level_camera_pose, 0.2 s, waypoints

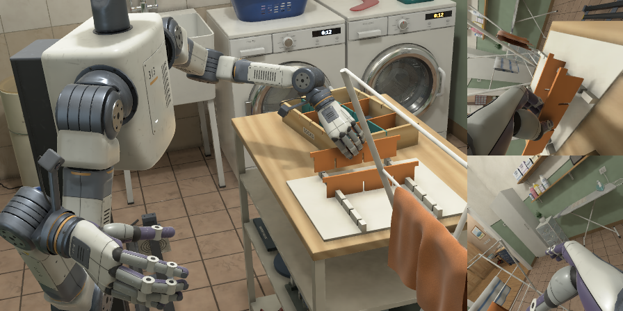R -123 502 736, 94 27 20, 22 -4 -97, 96, tips 15 -12 123, 21 106 124, 4 106 125, -13 107 122, -28 104 102. L 249 777 1557, 50 86 8, -11 -3 99, 0, tips 15 -39 124, 21 -55 125, 4 -53 125, -12 -50 121, -28 -50 109. Base. Camera 851, -3 44 90, 100 8 0
R469625434594527520522496403096t500500500i500500500m500500500r500500500l500500500 L562694639550586508489497599000t500500500i500500500m500500500r500500500l500500500 B500500500

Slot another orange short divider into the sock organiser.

L562686639549587507489498599000t501487496i499507497m500503499r501502499
